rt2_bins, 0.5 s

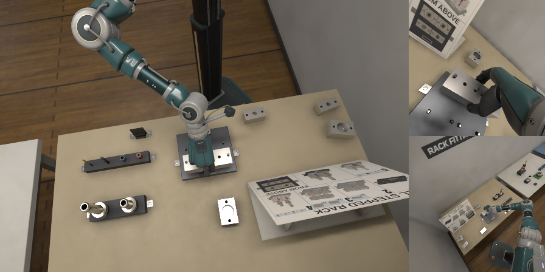R 434 -433 78, -1 1 -100, 87 -49 -2, 50, tips 15 12 125, 23 77 125, 6 77 126, -10 43 56, -22 41 51. Base. Camera 630 -553 869, -32 20 -93, 63 78 -5

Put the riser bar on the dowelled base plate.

0 128 128 119 128 128 128 162 128 128 128 128 128 128 128 128 128 128 128 128 128 128 128 128 128 128
